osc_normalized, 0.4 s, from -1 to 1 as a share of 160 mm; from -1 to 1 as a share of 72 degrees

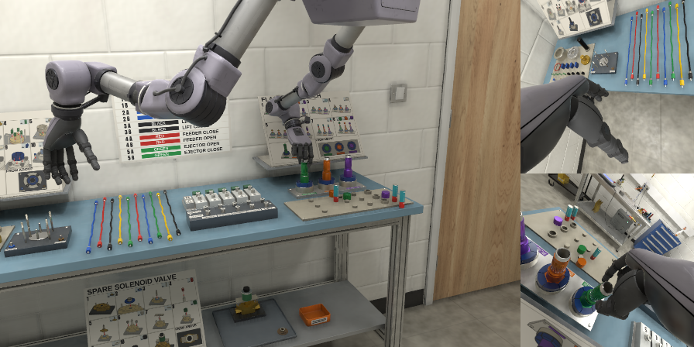R 403 -387 985, 0 1 -100, -87 50 0, 21, tips 15 22 124, 23 71 125, 5 43 74, -11 40 66, -27 38 59. L 491 451 1140, -37 -5 -93, -93 -7 37, 96, tips 15 12 123, 26 -105 124, 5 -106 125, -16 -106 122, -40 -102 103. Base. Camera -441 945 1402, 60 -75 -28, -79 -61 -3

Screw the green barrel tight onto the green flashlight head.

[0.002, 0.001, 0.006, 0.001, -0.001, -0.006, 0.68, 0.000, 0.025, 0.000, 0.004, -0.025, 0.000, 0.000, 0.000, 0.000, 0.000, 0.000, 0.000, 0.000, 0.000, 0.000, 0.000, 0.000, 0.000, 0.000, 0.000, 0.000, -1.00, 0.000, 0.000, 0.000, 0.000, 0.000, 0.000, 0.000, 0.000, 0.000, 0.000, 0.000, 0.000, 0.000, 0.000, 0.000, 0.000, 0.000, 0.000]
